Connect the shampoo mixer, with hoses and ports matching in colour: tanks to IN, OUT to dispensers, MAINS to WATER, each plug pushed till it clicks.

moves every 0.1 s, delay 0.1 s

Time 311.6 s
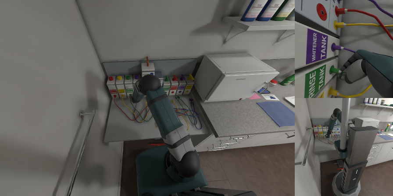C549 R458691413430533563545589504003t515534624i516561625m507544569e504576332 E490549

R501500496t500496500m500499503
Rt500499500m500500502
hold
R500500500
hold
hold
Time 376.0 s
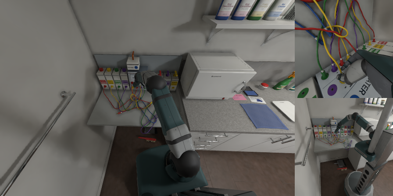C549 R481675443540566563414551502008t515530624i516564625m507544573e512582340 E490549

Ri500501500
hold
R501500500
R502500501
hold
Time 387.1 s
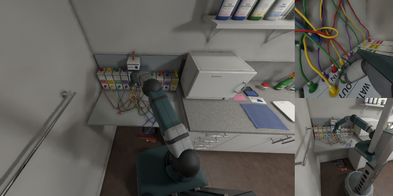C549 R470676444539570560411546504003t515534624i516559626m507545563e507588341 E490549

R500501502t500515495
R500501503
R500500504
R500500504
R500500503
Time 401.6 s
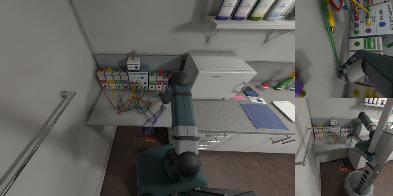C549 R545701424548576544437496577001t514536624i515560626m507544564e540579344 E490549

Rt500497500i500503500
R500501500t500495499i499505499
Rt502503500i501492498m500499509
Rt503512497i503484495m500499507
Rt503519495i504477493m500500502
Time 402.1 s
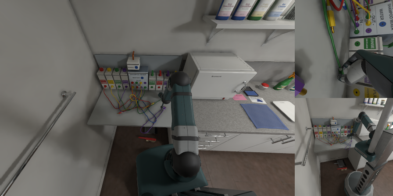C549 R545701424548576543437496577004t514533624i515561626m507543570e540579343 E490549

Rt503523492i504477491m500500497
Rt503522492
Rm500500497
R500502499m500500497
hold
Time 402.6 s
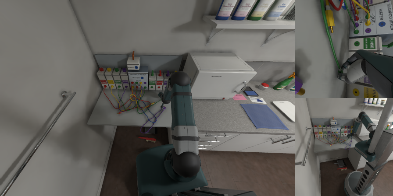C549 R545700424548576543437496577001t514535624i518559626m507543568e540579343 E490549

Rm500500497
hold
hold
Rt504521492m500501498
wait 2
R500501499t505529488i503471486m500501500
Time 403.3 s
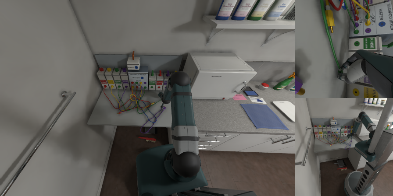C549 R545700424548576543437496577002t514535624i518559626m507544563e540579343 E490549

R500499499t506530487i504469485
R499491500t506531486
R497480502t505524490i503476489m500500499
R492465504499498499500t504517494i503483494
R486456505498495497500t504515495i502485495
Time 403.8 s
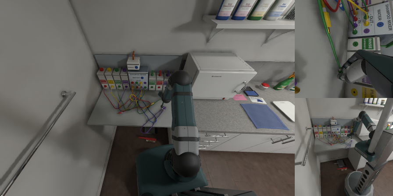C549 R544696424548577543437497577002t515535624i516559626m507545563e540576341 E490549

R479454506497491494500t503517495i501483494
R472458506495487490500t502515495i501484494
R467464507493482486500
R463471508492479484500
R463480508492478483500t502517494i503483494
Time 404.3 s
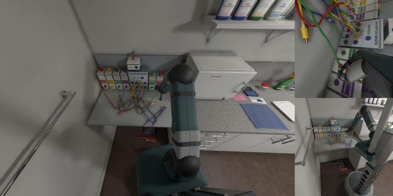C549 R533675427550573547424511564002t516534624i516559626m507545562e534562332 E490549

R463489508493477483500
R465497510493477483500t502520492i504480492m500500501
R467505511493477484500t502523491i504477490
R470517514493478485500t502526489i504474488
R476528518494481487500t503528488i503471486
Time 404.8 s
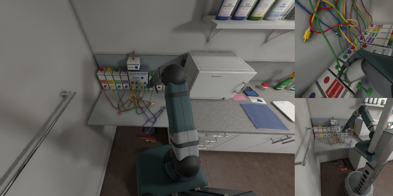C549 R513670433549563560414546522002t516535624i520559626m507545563e525566334 E490549

R488538520496488491500t504530486i502469484
R499542520498495496500t506530486
R506536516t506531486
R508525511500501500500
R505512505
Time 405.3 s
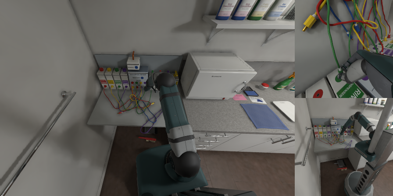C550 R510687442547561564418556507001t515535624i516559626m507545563e523581342 E490549

Rt504524490i504475489m500500499
Rt503517494i502483493
Rt503515495i502485495
hold
hold
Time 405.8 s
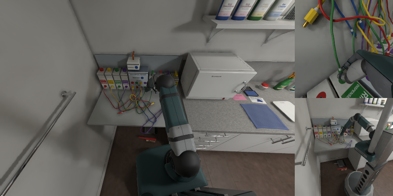C549 R511690443547561563418556507002t515535624i516559626m507545562e523584344 E490549

hold
R501500500
R501500500499499499500
R501499500498499499500
R500499501497499499500
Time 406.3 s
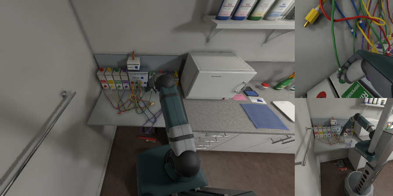C549 R511690443547561563418557506002t516535624i516560626m507545562e523584344 E490549

R500499501498499499500
R501500501498499499500
R501499501498499499500
R501499501497499499500
R500499501498499499500
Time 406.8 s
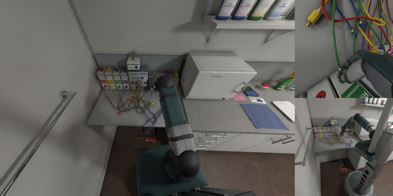C549 R511690444548563561419559503002t516535624i516560626m507545562e523585344 E490549

hold
R500500501
R501500502499500500500
R500501504
R500501504t501515495
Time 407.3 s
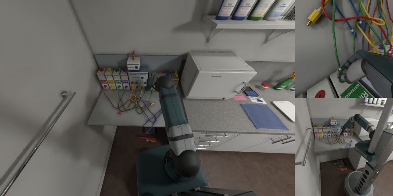C549 R512690444548564560420559501002t516535624i516560626m507545562e523586345 E490549

R500501504
R500500503
R500499504
hold
Rt501518494i503480493m500500501
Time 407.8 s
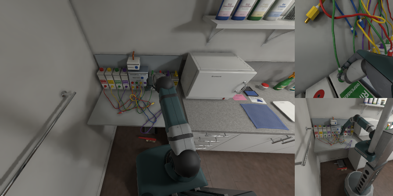C549 R511690446548564560420560501002t516535624i516560626m507545562e523588346 E490549

R501500502t501521492i504477491
Rt501523491i504474489
Rt502526489i503472487
R500502500500500500500t502529487i500470485
Rt503531486i503469484
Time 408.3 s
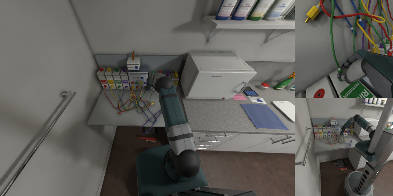C549 R511690446548564560420559501002t515535624i517559626m507545563e523588346 E490549

R500500502
hold
hold
R501499505t504534483i507466481
R502498507t505536481i508464479
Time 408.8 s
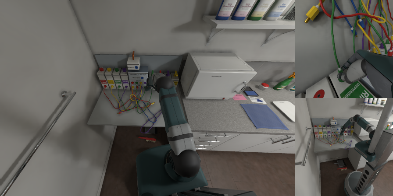C549 R511690446548564560420559501002t515535624i516559626m507545563e523588346 E490549

R502498509t505537481i508463479
R502498510
R501499506
R501499504t504536481
hold
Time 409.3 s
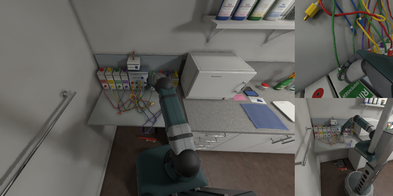C549 R511690448548564560420560501001t516536624i516559626m507545563e523590347 E490549

R501499503
hold
R501499504
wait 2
R501500501t501519493i503479492
R500500499t501500500i500499500
Rt500498500i500502500
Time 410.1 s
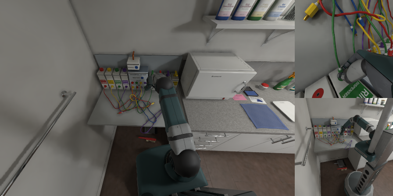C549 R511690447548564560420560501001t515535624i515559626m507545563e523589346 E490549

R500500499t501496500i500504500
R500500495t500494500i500506499m500500502
R500500490t500494500i500506499m500500504
R499499487t500497500i500503499m500500505
R499499488501500501500i499500500m499499507
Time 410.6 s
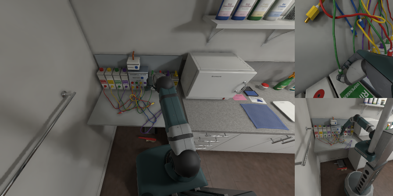C549 R511690445548564560420559501011t515529624i515566626m507545565e523587345 E490549

R500500493i500499500
Rm500500503
R500500500i500499500m500500502
Rm500500502
hold
Rm500500502
hold
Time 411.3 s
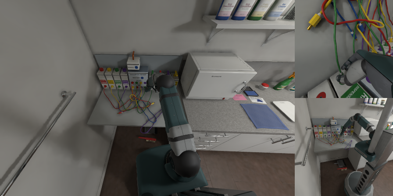C549 R511690442548563561419559502011t515528624i515566626m506544573e523584344 E490549

hold
R500501500
R500502500t500504500i501494500
hold
Rt499504500i500494500
Rt499504500i500494500
Rt500504500i500495500
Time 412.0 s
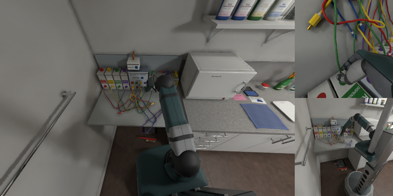C549 R511691442548564561419559502005t515531624i516560626m506544574e523585344 E490549

Rt500504500
Rt500504500
Rt500502499i501495498
Rt501510497i502487496m500500498
Rt501512496i502485495m500500497
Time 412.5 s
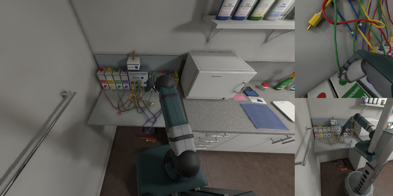C549 R511691442548564561419559502000t515536624i516556626m506544574e523585344 E490549

Rt501513496i502485495m500500497
R501499502t501513496i502487495m500500497
R501498504t501511497i502489496m500500497
R502498505500501500500t501509497i502491497m500500497
R502497507i501492497m500500497
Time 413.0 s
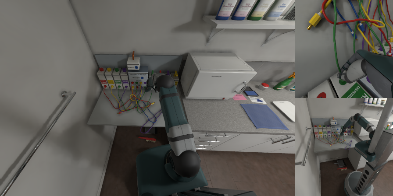C549 R511690443548564561419559502000t516535624i516553626m506544569e523585345 E490549

R502498508t500507498i501493498m500500497
R502498509t499506499i500494498m500500497
R502497510i501493498m500501498
R502497511i501493498
R503498513t498505499i501494498m500500501
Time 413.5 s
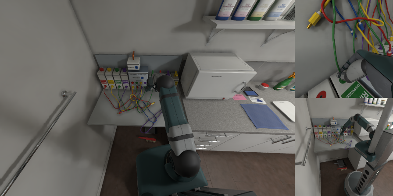C549 R512690444548564560419559502000t518536625i516554626m506544565e523586345 E490549

R503498514501501500500t497504499m500499502
R503497515t497504499i500495499m500499503
R505497516t497503499m500500503
R505496516i499496499m500500503
Rt497504499m500500503
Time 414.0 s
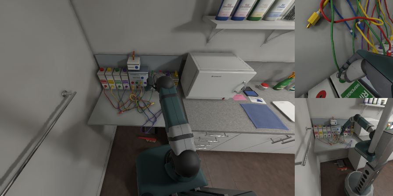C549 R512690445549565558419559501000t518535625i517554626m506544568e524587347 E490549

R505497516
R505498516m500500502
hold
R504498517
Rm500500501
R504497515
R501499507t498502499i499501500m500500501
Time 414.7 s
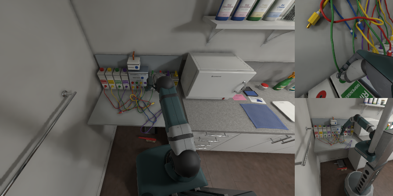C549 R512690445549565558419559501000t518534625i517553626m506544572e524587347 E490549

R499501500503499500500t497497499i498507500m500500502
R500502498t498495499i498512499
R500501498t498495499i498514499
R500500498501500500500i499513498
R499500497t500498500i499508498
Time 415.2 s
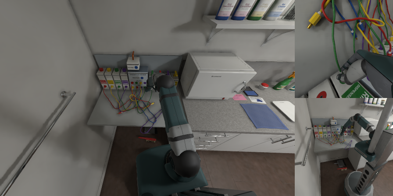C549 R511690443548564560419559502009t515529624i515563625m506544574e523585344 E490549

Ri500501500
Ri500498500
Ri500497501
R501500500
hold
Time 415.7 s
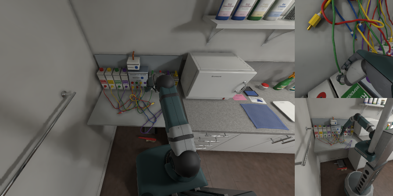C549 R511690442548564561419559502012t515528624i515566625m506544574e523584344 E490549

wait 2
Rt500499500i500501500
R500500499
R498497498500499500500
R495493497
R492489496500499500500
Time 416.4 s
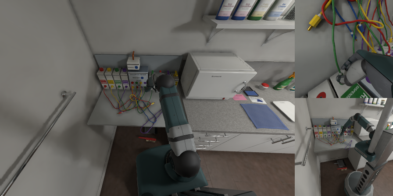C549 R511689441547564561419559501012t515527624i515566625m506544574e523584344 E490549

R492489495500499500500
R495492497500499500500
hold
hold
R500500500
hold
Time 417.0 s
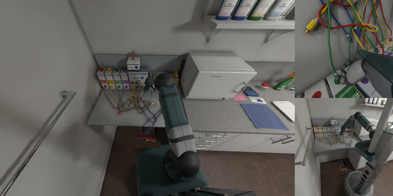C549 R508686440546564562419559500012t515527624i515566625m506544574e522580342 E490549

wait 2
R502503501t500502500i500497500
R504506503500501500500t501507498i501492498m500500498
R505508503t500503499i500497499m499500500
R506508503500501500500t500499500i500502500m500500501
R506508503
R505507503500501500500
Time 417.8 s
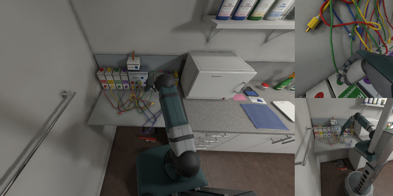C549 R510689441547564561419559501007t515531623i516562624m506544574e522583343 E490549

R503504502t500499501
hold
R500500500
Rt500505500i500496500
Rt500506500
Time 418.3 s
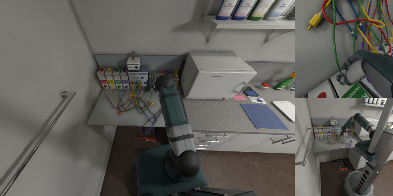C549 R511691442548564561419559502010t515529625i516564625m506544575e523585344 E490549

Ri500496500
Rt500505500i500496500
Rt500505500i500496500
Ri500496500
Rt500504499i500496499m500500499
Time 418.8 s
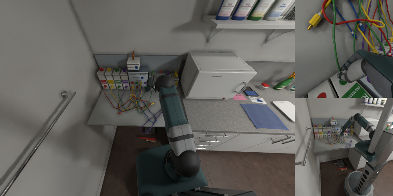C549 R511691442548564561419559502000t515536625i516559625m506544575e523585344 E490549

Rt502516494i503485494m500500497
Rt502523490i504478490
R500499502t502520492i503481492m500500497
R500498503t502522491i503479491m500500497
R501498505t502523490m500500497
R501498507t503525489i505477489m500500497
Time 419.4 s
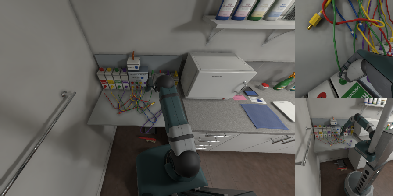C549 R511690442548564560419559502000t516539624i516556625m507544571e523585345 E490549

R502498508t502523490i503478490m500500497
R502497509i503479491m500500497
R502497511501501500500t502522491i504480491m500500497
R502498512t501521491m500500497
R502498513i504481492m500500497
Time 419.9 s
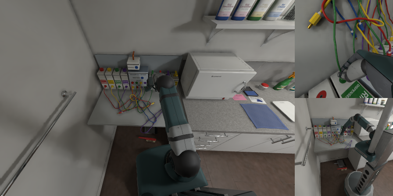C549 R512690444548564559419559502000t516538624i516556625m507544566e523586346 E490549

R502498515m500501498
R502497516m500501498
R503497517t502522491i504480491
R503497517
R503496516t501523490i503479490
